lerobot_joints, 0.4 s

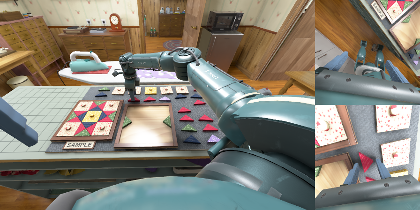R joints 90 24 -107 48 -78 78 -33, 620 -244 40, 0 0 -100, 82 -57 0, 49. L joints 146 37 -100 120 -40 90 -101, 269 106 332, 0 0 -100, 0 -100 0, 110. Torso joints 396. Base. Head -35 43. Camera 97 -48 469, 60 -42 -68, -58 -82 0
{"right_j1.pos": 90.4, "right_j2.pos": 24.2, "right_j3.pos": -107.0, "right_j4.pos": 47.9, "right_j5.pos": -78.0, "right_j6.pos": 77.9, "right_j7.pos": -32.7, "right_grip.pos": 45, "left_j1.pos": 145.6, "left_j2.pos": 36.7, "left_j3.pos": -100.2, "left_j4.pos": 120.1, "left_j5.pos": -40.1, "left_j6.pos": 90.0, "left_j7.pos": -100.6, "left_grip.pos": 100, "t1.pos": 396.2, "forward.pos": 0.0, "left.pos": 0.0, "turn_left.pos": 0.0, "pan.pos": -35.2, "tilt.pos": 43.0}

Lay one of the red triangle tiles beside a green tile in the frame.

{"right_j1.pos": 88.5, "right_j2.pos": 23.1, "right_j3.pos": -107.3, "right_j4.pos": 45.8, "right_j5.pos": -78.4, "right_j6.pos": 76.8, "right_j7.pos": -33.1, "right_grip.pos": 45, "left_j1.pos": 145.6, "left_j2.pos": 36.7, "left_j3.pos": -100.2, "left_j4.pos": 120.1, "left_j5.pos": -40.0, "left_j6.pos": 90.0, "left_j7.pos": -100.6, "left_grip.pos": 100, "t1.pos": 396.2, "forward.pos": 0.0, "left.pos": 0.0, "turn_left.pos": 0.0, "pan.pos": -35.0, "tilt.pos": 43.0}
